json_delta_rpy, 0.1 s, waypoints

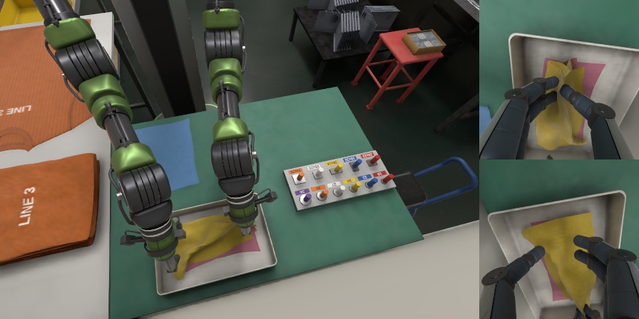R 742 -39 75, 1 0 -100, -100 7 -1, 40, tips 0 -28 145, 12 28 146, -12 28 146. L 715 137 67, 0 0 -100, 100 2 0, 0, tips 0 9 147, 12 -9 148, -12 -7 147. Base. Camera 861 95 707, -45 11 -89, 24 97 0

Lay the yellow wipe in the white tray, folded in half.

{"right": {"position": {"x": 10.5, "y": 12.2, "z": -5.1}, "rotation": {"roll": 0.4, "pitch": -1.0, "yaw": -5.5}, "grip": 0.20, "thumb": {"thumb_x": 0.0, "thumb_y": 10.0, "thumb_z": -2.0}, "index": {"index_x": 0.0, "index_y": -8.0, "index_z": -2.0}, "middle": {"middle_x": 0.0, "middle_y": -8.0, "middle_z": -2.0}}, "left": {"position": {"x": 0.0, "y": 0.5, "z": -0.5}, "rotation": {"roll": -0.5, "pitch": 0.1, "yaw": 0.5}, "thumb": {"thumb_x": 0.0, "thumb_y": -20.5, "thumb_z": -9.9}, "index": {"index_x": 0.0, "index_y": 16.7, "index_z": -8.0}, "middle": {"middle_x": 0.0, "middle_y": 13.3, "middle_z": -6.4}}, "base": {"forward": 0.0, "left": -0.8, "turn_left": 0.0}}
